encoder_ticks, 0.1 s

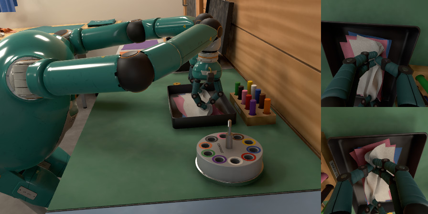R joints 119 62 -69 79 98 -100 -130, 597 -203 49, -6 2 -100, -100 8 6, 0, tips 0 -11 143, 12 4 142, -12 0 146. L joints 131 19 -74 38 -84 100 43, 619 -41 45, -8 1 -100, 99 -7 -8, 0, tips 0 10 142, 12 -1 143, -12 -1 146. Torso joints 299. Base. Camera 381 -1054 433, 8 91 -40, 99 -11 -7
3397,2753,1265,2952,3164,912,569,0,0,-11,143,12,4,142,-12,0,146,3535,2268,1202,2479,1092,3185,2542,0,0,10,142,12,-1,143,-12,-1,146,299,0,0,2048

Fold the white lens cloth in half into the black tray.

3401,2771,1273,2994,3162,915,592,0,0,11,131,12,-6,137,-12,-23,132,3538,2271,1203,2487,1094,3188,2548,0,0,-10,131,12,13,135,-12,21,133,299,0,0,2048
